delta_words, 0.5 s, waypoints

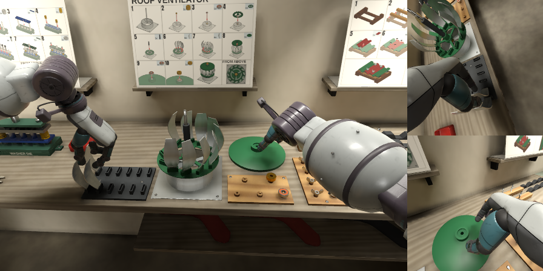R 206 506 724, -35 84 41, 75 0 66, 38, tips 21 18 153, 21 98 154, 8 54 93. L -336 463 586, -45 89 3, -88 -44 -20, 6, tips 21 -39 153, 24 -77 155, 9 -55 92. Base. Camera 574, -2 55 84, 100 3 0

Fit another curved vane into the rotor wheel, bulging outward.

R right 0 open 1t501501500i500499500m500501499 L right 0 close 6t500490500i502510501m500500500 B500500500
